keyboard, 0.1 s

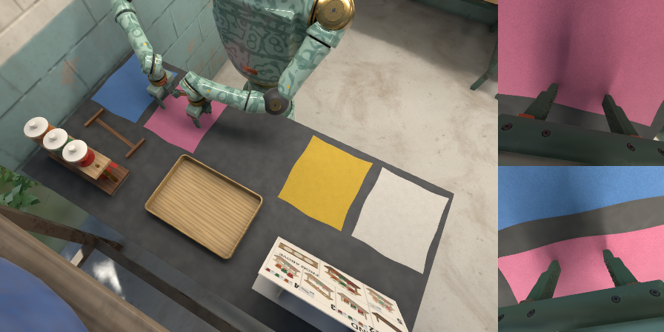R -366 1008 736, 0 100 0, 49 0 87, 69. L -209 1008 642, 0 100 0, 49 0 87, 72. Base. Camera 1035, -2 92 39, 100 2 0

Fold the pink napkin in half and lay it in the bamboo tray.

R> f1 L> f1
